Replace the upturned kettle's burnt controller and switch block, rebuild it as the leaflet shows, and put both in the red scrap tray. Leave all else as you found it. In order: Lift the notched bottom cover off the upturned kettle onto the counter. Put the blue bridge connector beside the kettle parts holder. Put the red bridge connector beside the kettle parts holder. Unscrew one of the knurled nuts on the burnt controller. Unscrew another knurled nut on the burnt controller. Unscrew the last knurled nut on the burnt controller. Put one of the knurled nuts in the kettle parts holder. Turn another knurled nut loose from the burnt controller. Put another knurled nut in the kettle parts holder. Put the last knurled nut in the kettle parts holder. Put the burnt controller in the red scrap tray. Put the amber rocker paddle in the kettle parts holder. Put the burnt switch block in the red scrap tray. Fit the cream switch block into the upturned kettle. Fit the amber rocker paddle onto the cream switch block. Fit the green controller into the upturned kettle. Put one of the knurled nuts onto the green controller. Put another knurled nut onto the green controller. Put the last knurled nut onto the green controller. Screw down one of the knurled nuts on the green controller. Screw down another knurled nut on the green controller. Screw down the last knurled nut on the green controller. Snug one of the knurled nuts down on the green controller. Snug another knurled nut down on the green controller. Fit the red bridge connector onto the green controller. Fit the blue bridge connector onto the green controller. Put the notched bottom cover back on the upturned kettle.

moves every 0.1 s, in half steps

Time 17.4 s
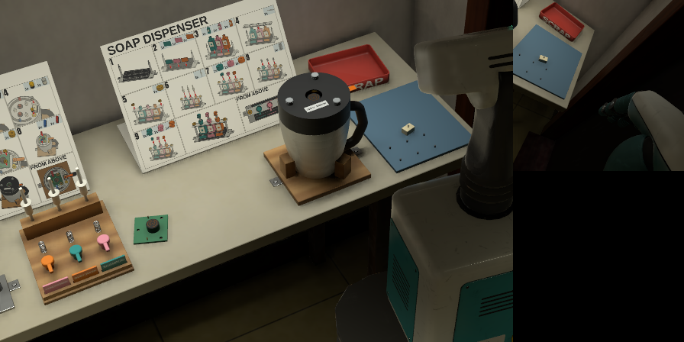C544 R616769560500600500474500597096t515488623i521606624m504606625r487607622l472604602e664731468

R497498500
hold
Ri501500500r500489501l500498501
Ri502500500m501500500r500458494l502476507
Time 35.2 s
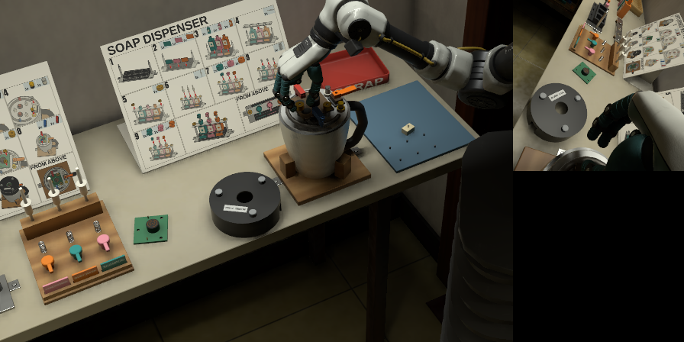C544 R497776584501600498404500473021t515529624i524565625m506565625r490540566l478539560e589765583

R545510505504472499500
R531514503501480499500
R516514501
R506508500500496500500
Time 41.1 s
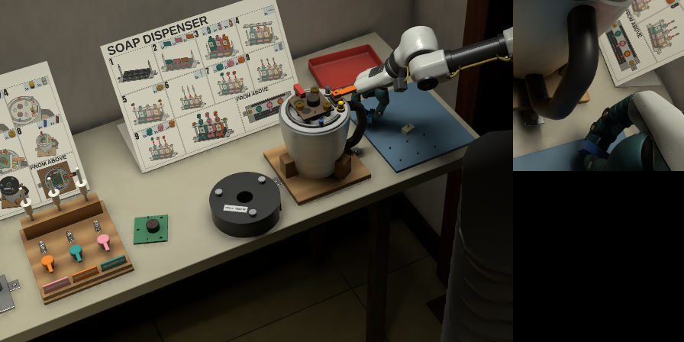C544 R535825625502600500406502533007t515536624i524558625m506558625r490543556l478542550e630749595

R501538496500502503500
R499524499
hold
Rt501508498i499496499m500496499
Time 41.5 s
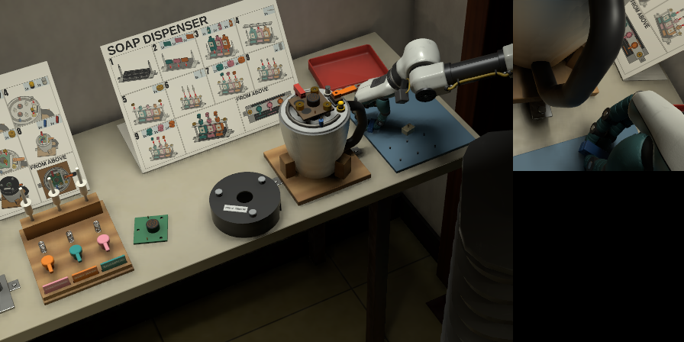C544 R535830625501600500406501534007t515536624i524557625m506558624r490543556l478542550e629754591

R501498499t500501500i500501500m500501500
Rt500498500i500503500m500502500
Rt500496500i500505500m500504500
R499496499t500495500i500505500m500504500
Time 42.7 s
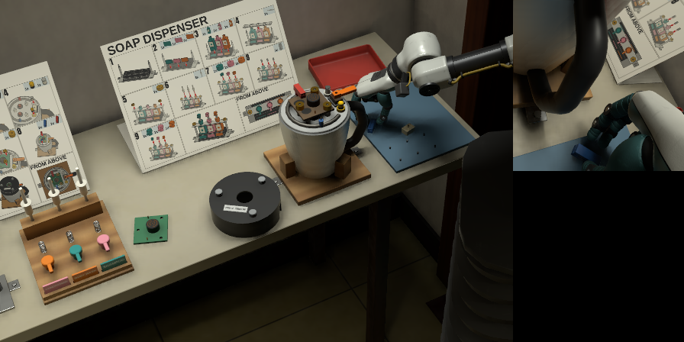C544 R536824625501600500406501534022t514528624i524565625m506565625r490540562l478540556e630750594

R475420503503494494500r500500502
R456408504504490493500r500500502
R439400505506488491500r500500502l501500502
R426396498504484493500r500500502
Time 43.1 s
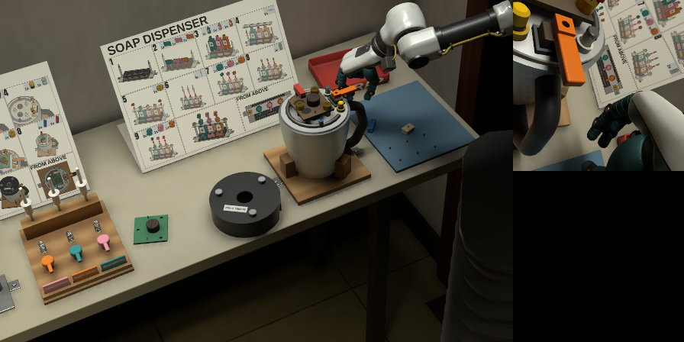C544 R526806626506600504404505527022t514528624i524565625m506565625r490541564l479539559e626738604

R422394491503480497500r500500502
R421400481500474500500
R422404474499468501500
R426416464497462503500
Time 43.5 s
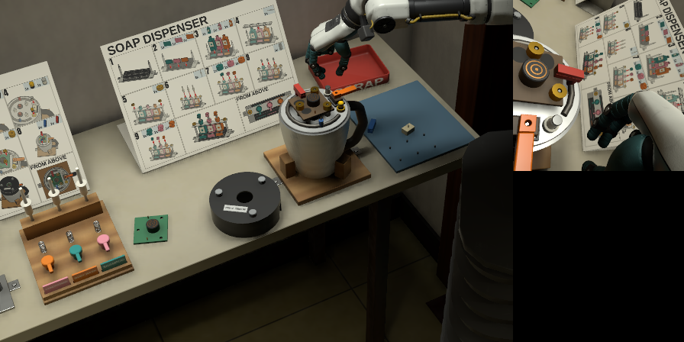C544 R510786622505600505400505508022t514528624i524565625m506565625r490540566l479539559e613741606

R433430457496458504500
R442448448496454504500
R450466445497454503500
R459484445496456501500
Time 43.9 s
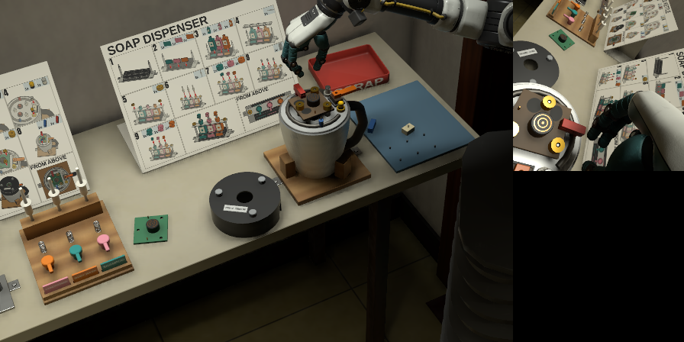C544 R499777612501600503403502476022t514528624i524565625m506565625r490540566l479539559e597749601

R469496449496460501500
R480508461496470501500
R490514473497480500500
R496510487
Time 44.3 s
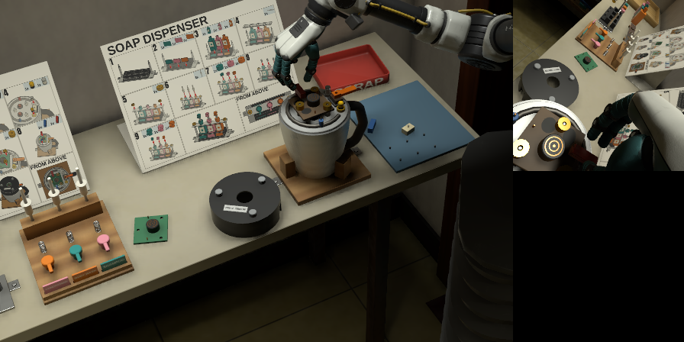C544 R495779605501600501409501458022t514528624i524565625m506565625r490540566l479539559e588754595

hold
hold
hold
R501496496
R501498496
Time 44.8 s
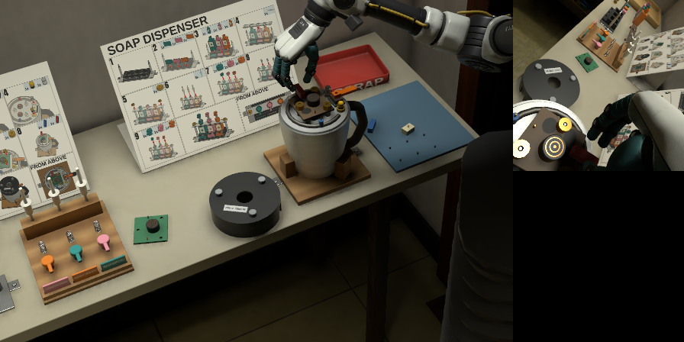C544 R495780605501600501409501458022t514528624i524565625m506565625r490540566l479539559e588755595

R503508497
R506518497
R506522497
R503518497
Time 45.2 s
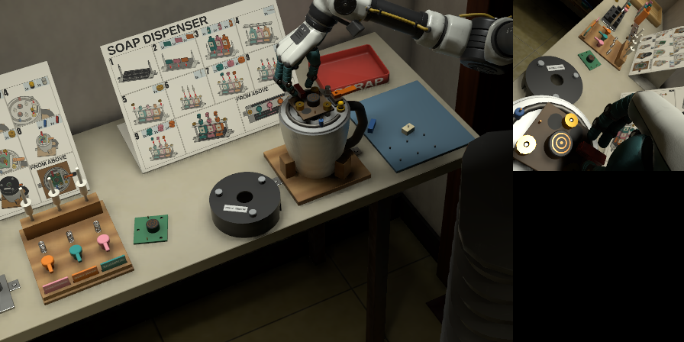C544 R496784605501600501409501458022t514528624i524565625m506565625r490540566l479539559e589756594

R500512497
R500506497t501503500i500496500m500496500
R500502497
Rm500496500
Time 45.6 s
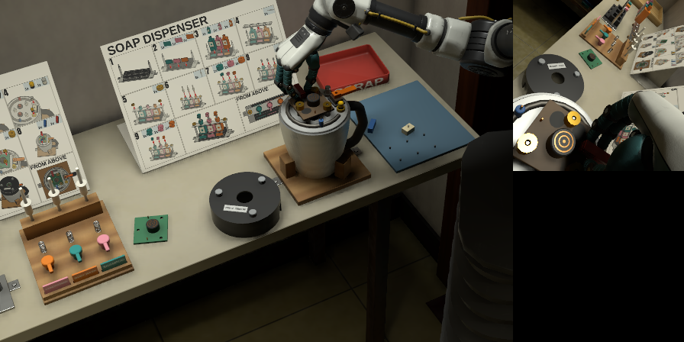C544 R495785605501600501409501458016t514531624i524562625m506562625r490540566l479539559e589757593

Rt501503500i500496500m500496500
Ri500496500m500496500
Rt501502501i500496500m500496500
Rt500502501i500495500m501500500
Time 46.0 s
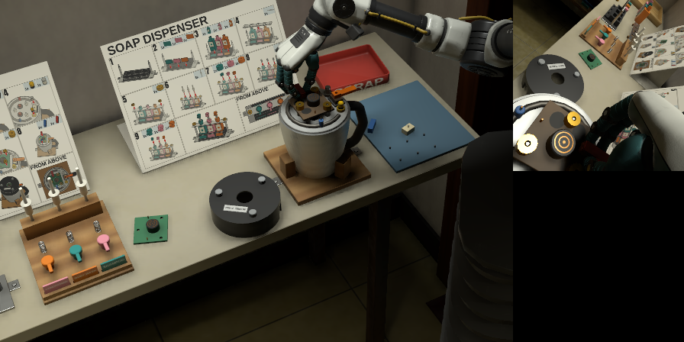C544 R495785605501600501409501458011t515533624i524559625m506559626r490540566l479539559e589757593

Rt500503501i500501500
Rt500501500i500499500m500499500
Rt501507498i499496499m500496499
Rt501512495i498492497m499492497r500500497l500500497
Rt502516494i498490496m499491496
Rr500500497
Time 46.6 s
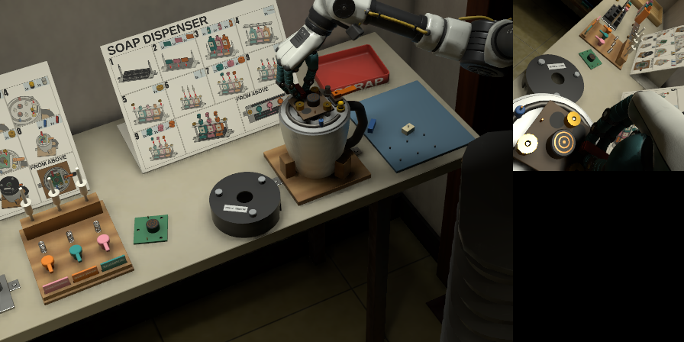C544 R495785605501600500409501458007t515535624i523558625m506558625r490540563l479540557e589757593

R501496499t501516495i499491497m500491496r500500497l501501498
R501492499l501501498
R501486499i498491497r500500497l501501498
R503480497r500500497l500500498
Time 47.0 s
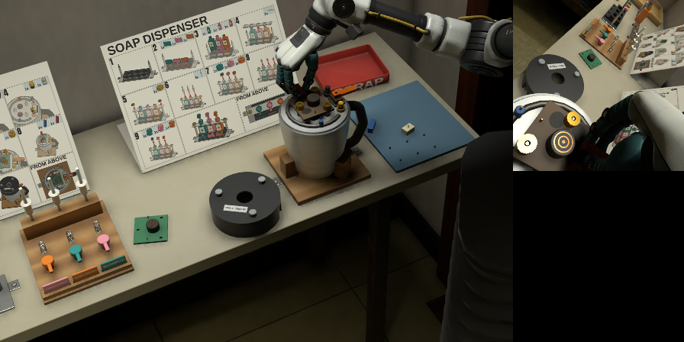C544 R495785605501600500409501458007t515536624i524558625m507558625r490540560l479540555e589757593

R503474497
R501474496r500501497l500500498
R500480497
hold
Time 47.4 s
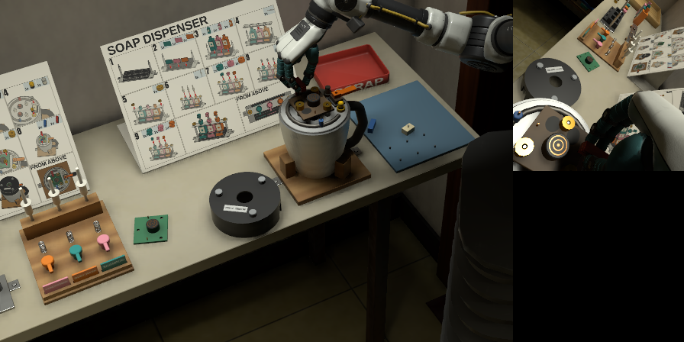C544 R496781605501600501409501458007t515535624i523557625m507558625r490541557l479541552e589755595

Rr499501499l500501499
R500496497
hold
Rr500502499
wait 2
R501496496
hold
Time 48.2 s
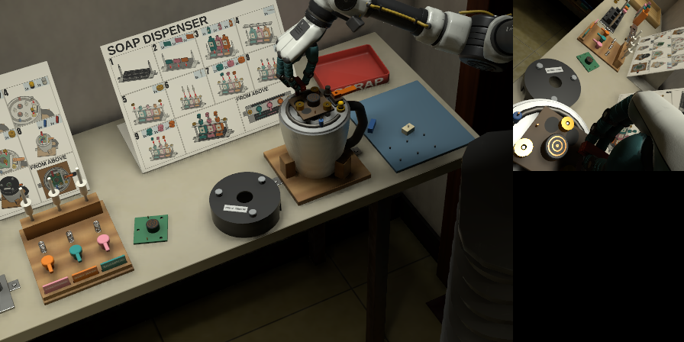C544 R495780605501600501409501458007t515535624i523557625m507558625r490543556l478542551e589755595

hold
hold
R507486516501500501500
R514478534503502500500
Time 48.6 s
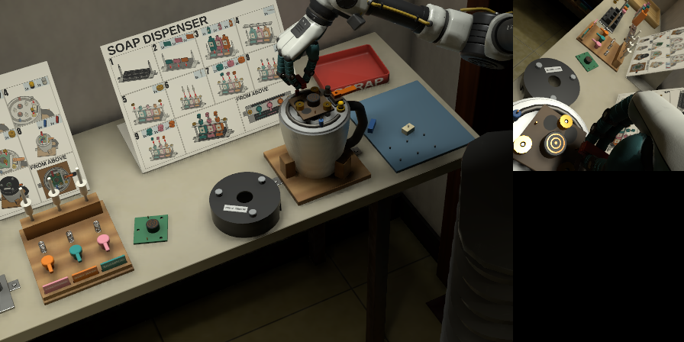C544 R496779607500600501409501458007t515535624i523557625m507558625r490543556l478542551e589754596

R526480554504504499500
R536494566506504497500
R548520576504506496500
R556548577501510496500
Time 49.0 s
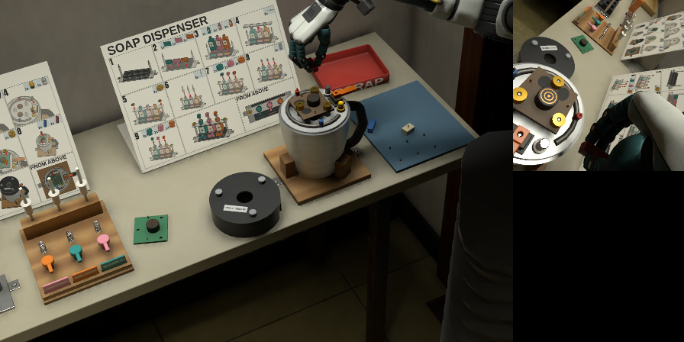C544 R504781621503600504408504461007t515535624i523557625m507558625r490543556l478542551e596745604

R560574570499512496500
R560588559497512497500
R561596549497514500500
R560598542497514503500
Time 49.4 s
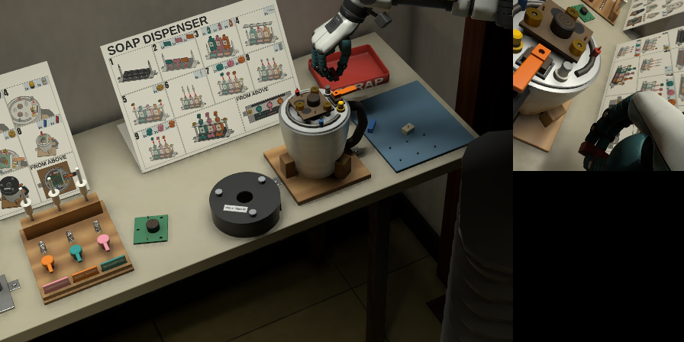C544 R516799633504600501405505470007t515535624i523557625m507558625r490543556l478542551e606741606

R554596534497514503500
R547590527499514504500
R540580520500512503500
R535572515501510504500
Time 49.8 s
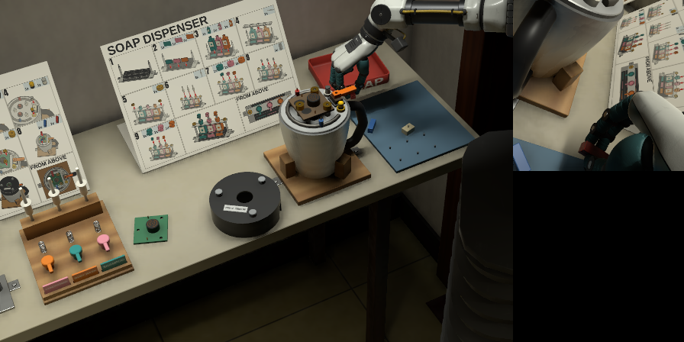C544 R525818639502600499402502478007t515535624i523557625m507558625r490543556l478542551e610745603

R526562508501508504500
R518554507501506501500
R509542503501504501500
R501532499
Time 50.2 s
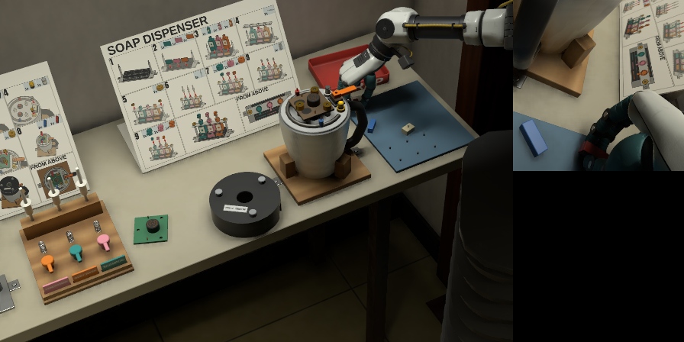C544 R529829641500600500402500482007t515535624i523557625m507558625r490543556l478542551e609750600

R500516497
R500504497t501512496i499494498m499493497
R500498497t500504499i500498499m500498499
Rt500499500i500501500m500501500
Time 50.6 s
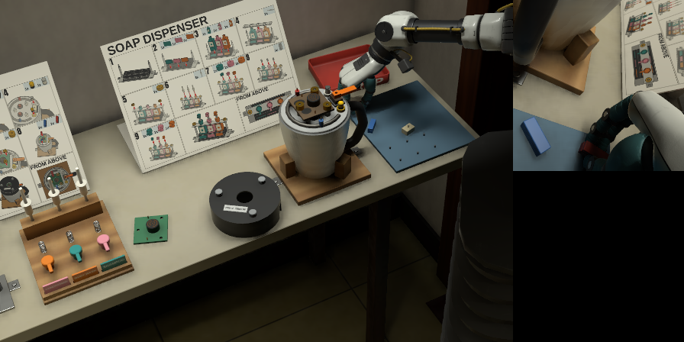C544 R528830641500600500402500482008t515535624i524558625m507558625r490543556l478542551e608752599

R501496499t500497500i500503500m500503500
Rt500495500i500505500m500505500
R500496497t500493500i500507500m500507500r500498503l500499502
Rt500493500i500505500r500496505l501498505
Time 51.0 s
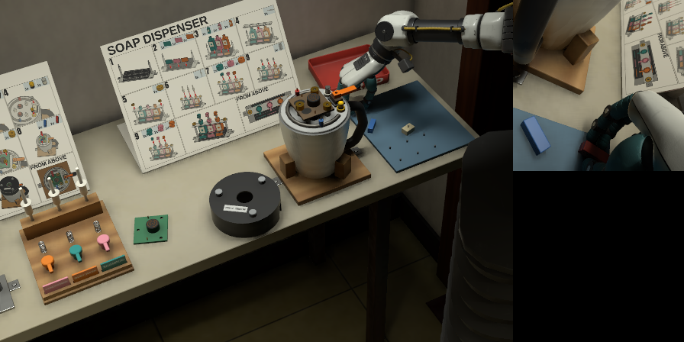C544 R529830641500600500402500482020t515530624i524564625m507564625r490542557l478541552e608752599

Rt500494500m499503500r500499505l500499504
Rt500499500r500499503
Rt500501500r500500502l500500502
R500484497t500502500r500500502
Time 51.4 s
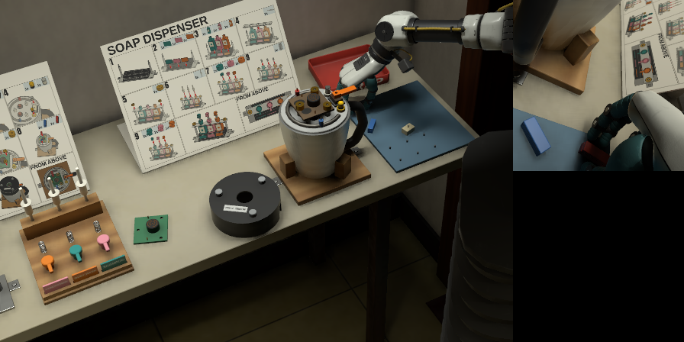C544 R528830641500600500402500482024t515527624i524565625m506566625r490540562l478540556e608752599

R500462497r500500502
R501456499r500500502l500500502
R500472497r500500502
Rr500500502
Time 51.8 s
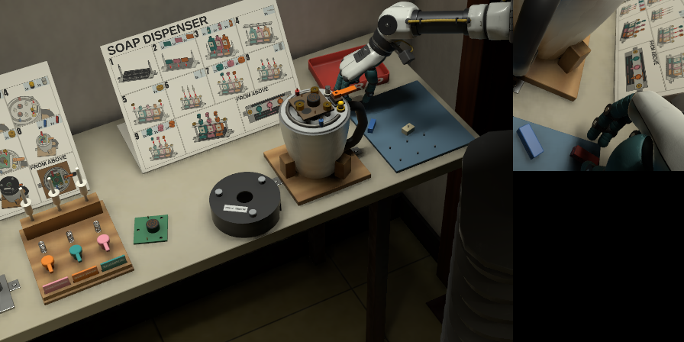C544 R529824641500600500402500482023t515528624i524565625m506566625r490541565l478540559e612748602

Rr500500502l501500501
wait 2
Rt500496501i500506501m500496498
Rt500484503i498519503m499484486
Rt500470501i495531501m499477466
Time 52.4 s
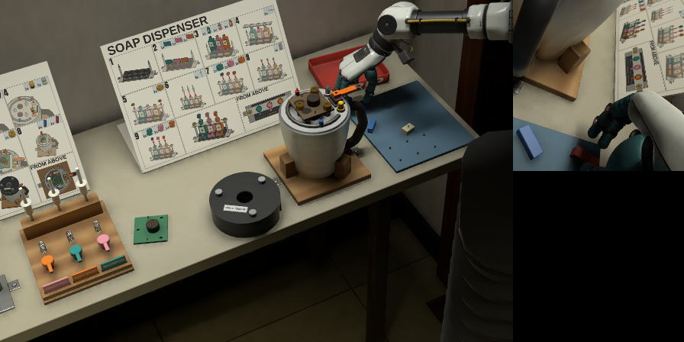C544 R528824641500600500402500482028t515523626i523573627m506560622r490541566l479540559e612748602

Rt500466498i495533497m500483456l500499500
Rt501474496i494522495m501493468
Rt500486497i495510497
Ri497503499m501500495
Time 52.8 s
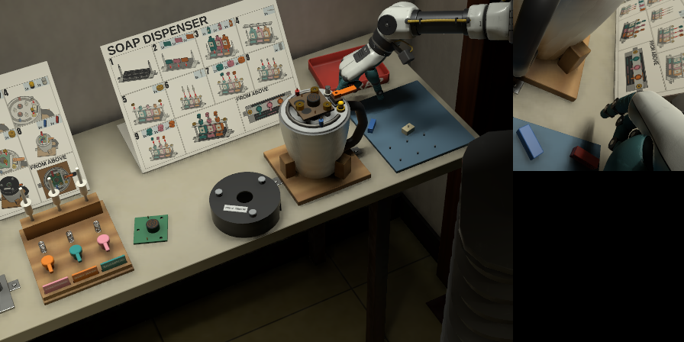C544 R528824641500600500402500482070t515489623i516605624m506543579r490540566l479539559e612748602

Rm500501496
hold
R499494499t500510502i500494502
R489480494500502497500t500517502i500489502
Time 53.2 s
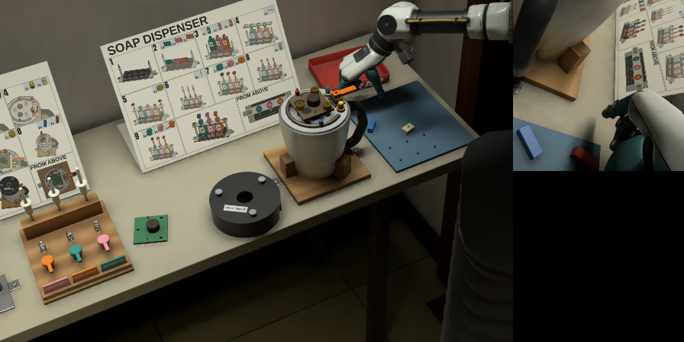C544 R528824641500600500402500482072t515488623i515606624m506544575r490540566l479539559e611748602

R479462490501504493500t500515501i500488501
R465446485501508490500t500510500i500489500
R455438480501512487500t500509499i500490499
R445428473506520486500t500512500i500488500
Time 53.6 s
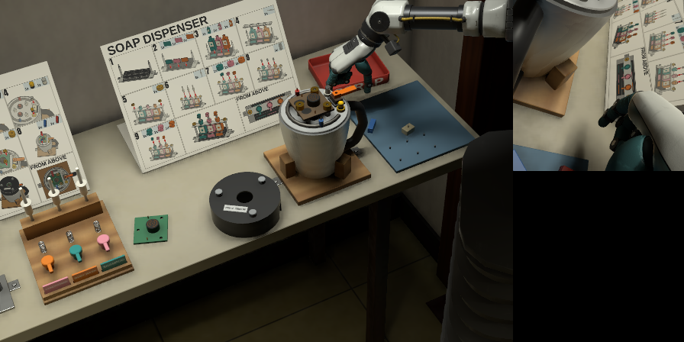C544 R522815638506600500401506488045t515506625i515589625m506544575r490540566l479539559e609747602

R438418469508528486500t500512500i500488500
R436410465511538489500t500511500i500487500
R438408464513546493500t500509500i500488500
R445412462513556499500t500508500i500488500
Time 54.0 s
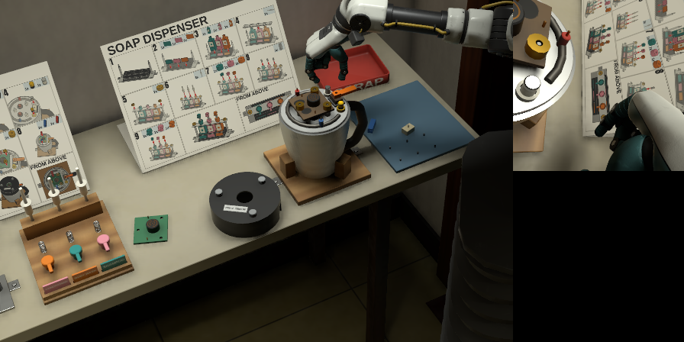C544 R510798632515599504402514513024t515520625i515573625m506544575r490540566l479539559e601753598

R452418461511562503500t500508500i500495500
R460428461510564507500t500503500i499496500
R469438461509562508500t500500499
R476450459504562510500t500504499i500493499m500500499r500500499
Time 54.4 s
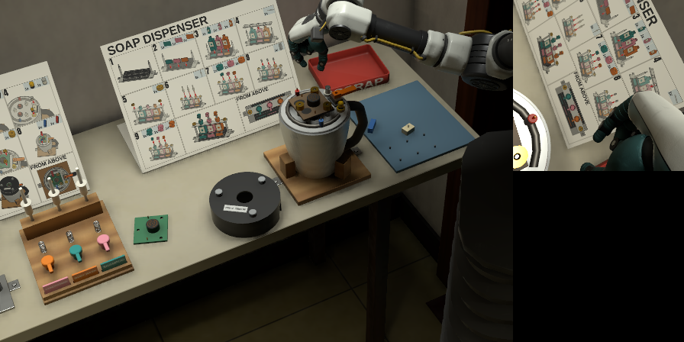C544 R502783625513599505416508554015t515526624i515567626m506544574r490540566l479539559e587762587

R480458455501562513500t500501500i500499500m500500499r500499500
R481468451499562513500t501507499i501494498r500500499
R486478446497562511500t500500501i500502500m500500501r500500501
R487488442499562510500
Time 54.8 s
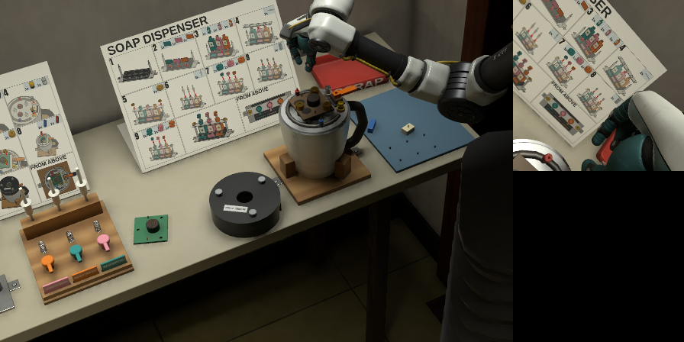C544 R497777615504600500447502585008t515530624i516562624m506543574r490540565l479539559e574768571

R490494436497562509500
R491502432497562506500t500499500
R494506432500558503500
R495510436501550499500
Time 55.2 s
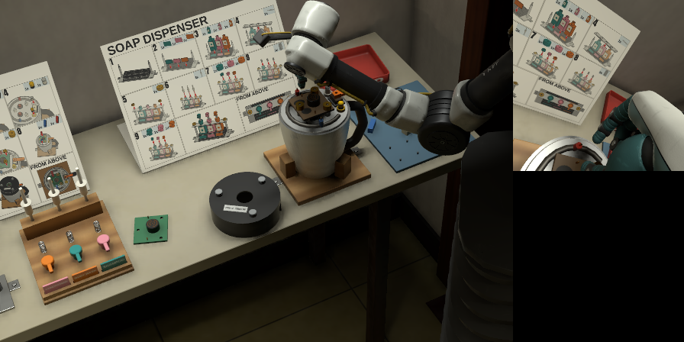C544 R495776603498600498488501599012t515528625i515565625m506544575r490540566l479539559e562770553

R497512446503540497500
R498514459503530497500
R501514470503518497500
R503508483501510499500
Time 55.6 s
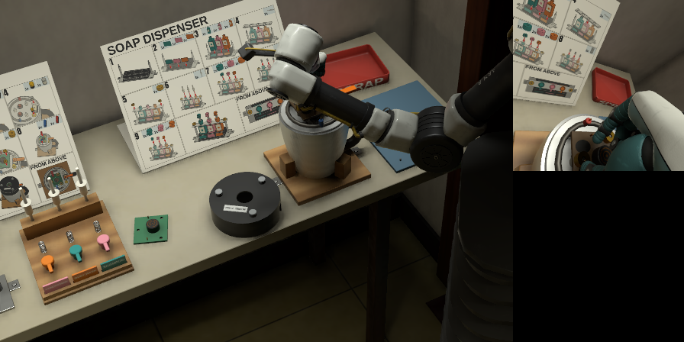C544 R495779594500600501511499599012t515528625i515565625m506544575r490540566l479539559e558769543

hold
R501498499
hold
hold
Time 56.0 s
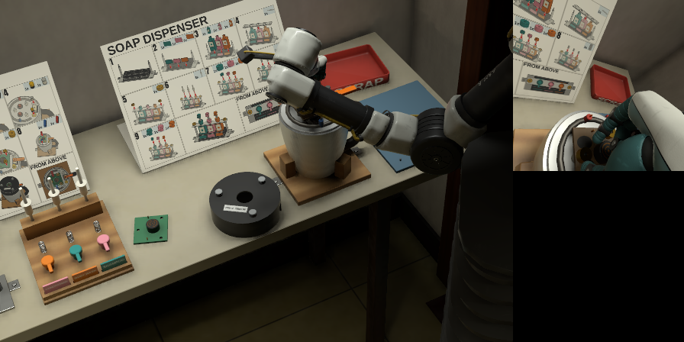C544 R495780593500600501512499599012t515528625i515565625m506544575r490540566l479539559e558769542

hold
hold
hold
R503498500
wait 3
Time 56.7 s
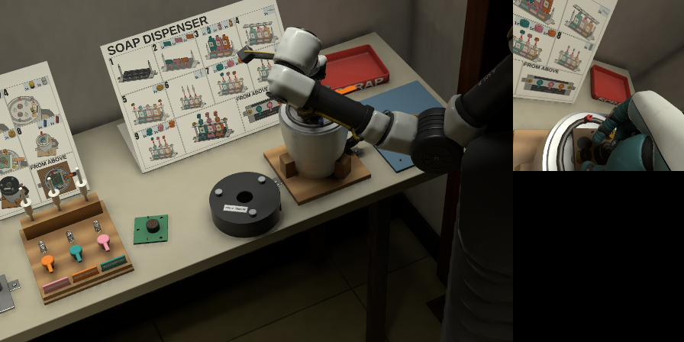C544 R495780594500600501512499599012t515528625i515565625m506544575r490540566l479539559e558769542

R501510496499500499500
R501522496497500500500
R501522496
R503512497
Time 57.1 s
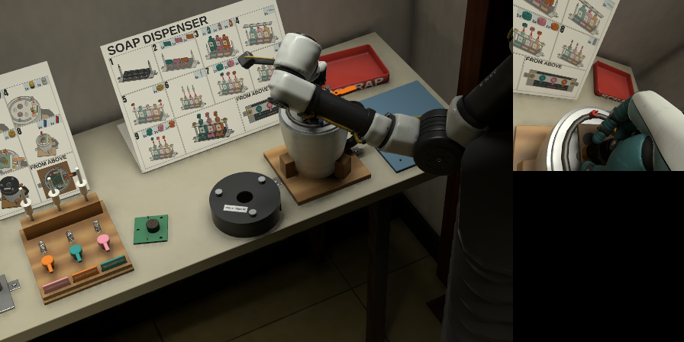C544 R495784594500600499512501599012t515528625i515565625m506544575r490540566l479539559e559770542

R501506496
R503502497497500500500t500505500i500497500
R503500497
Ri500496500
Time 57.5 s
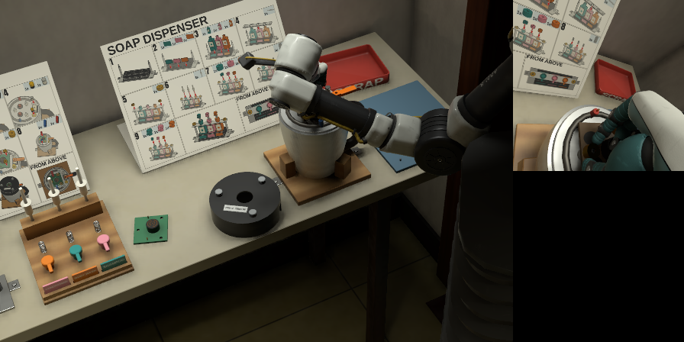C544 R495785593500600498512502599008t515531625i515564625m506544575r490540566l479539559e559770542

Ri500499500
Rt501507498i501494499m500500498r500500498l500500499
Rt501512496i501490497m500500497r500500497l501500497
Rt501514495i502487496m500500497
Rm500500497r500500497l501501497
Rt501513496i502488496m500500497r500500497l501501497
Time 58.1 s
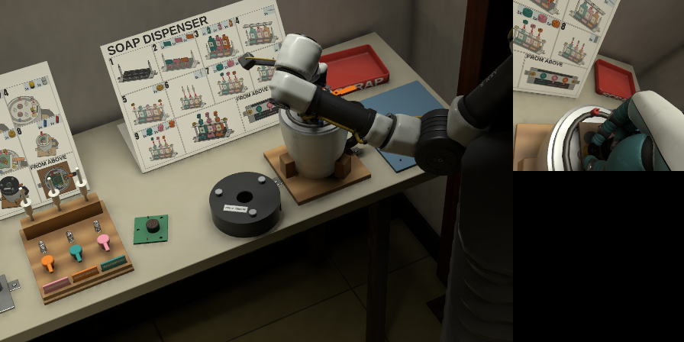C544 R495785593500600498512502599003t515534624i516561625m506544571r490540563l479539556e559770542

Rm500500497
Rm500500497r500500497l500500498
hold
Rt503522492i504480492m500500497r500501497l500501498
Rt505533485i506469485m500500497
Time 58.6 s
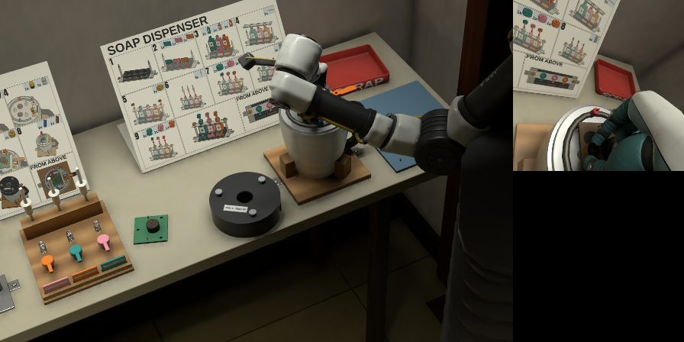C544 R495785593500600498512502599003t515534624i517561625m506544567r490540559l479540553e559770542

R500498497500496500500t504533484i505469484m500500497
R500498497500488500500t504533484i504468484m500501497r499501498l500501499
R500498497500482500500
R501498499500480500500t506533484
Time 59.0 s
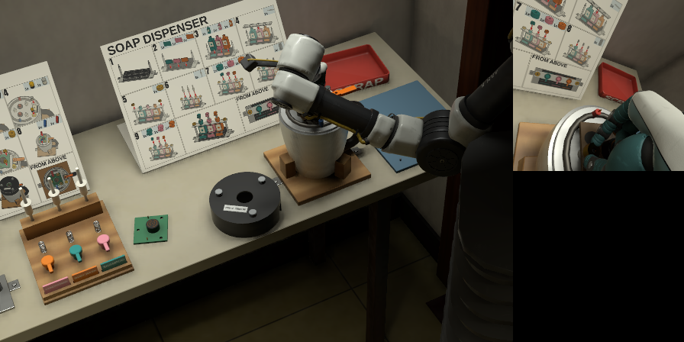C544 R495785593500600498505502600002t515535624i516560625m506545563r490541557l479541552e561771542

R501498499500480500500
R500498497500480500500i506469484r500502499l500500499
R500498497500480500500
R500498497500480500500
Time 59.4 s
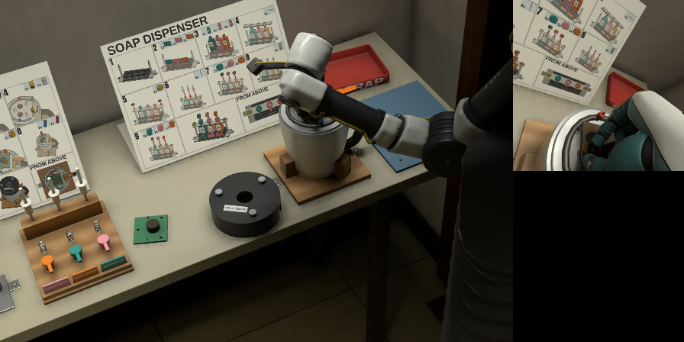C544 R495785593501600499491502600002t517535624i516560625m506545563r490543556l478542551e563773543

R500500497499480501500
R499498499499478501500t501533484
R499498499500478500500
R497500497500480500500
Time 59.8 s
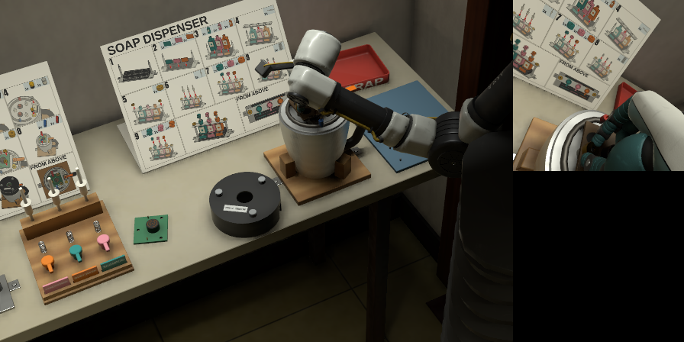C544 R496785594501600498477502597002t519536624i516560625m506545563r490543556l478542551e566774544

R497500497501480501500
R497500497500478500500
R497500497500478500500t498532484
R497500497499480501500
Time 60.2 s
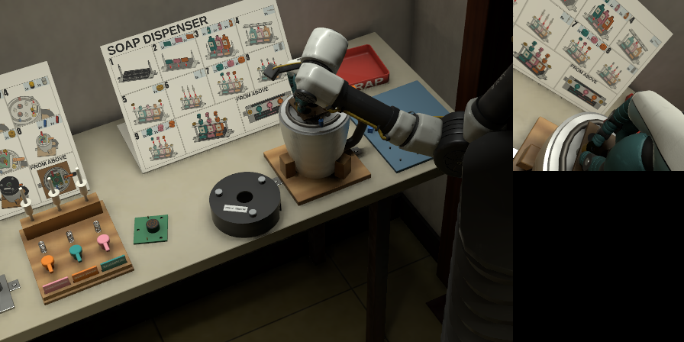C544 R496785594501600499463501593002t521536624i516560625m506545563r490543556l478542551e569775545

R497500497499480501500
R496498496500478500500t495532484i507468483
R496500496500478500500
R496500496500478500500
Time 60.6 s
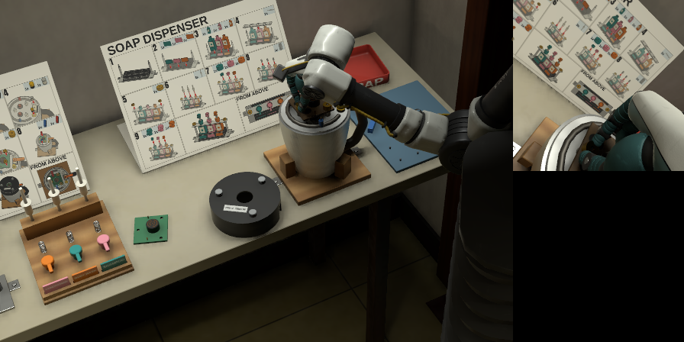C544 R496785594501600499451501587001t522536624i516560625m506545563r490543556l478542551e572776547

R496498496499478501500t493531484
R496498496499478501500
R496500496500482500500
hold
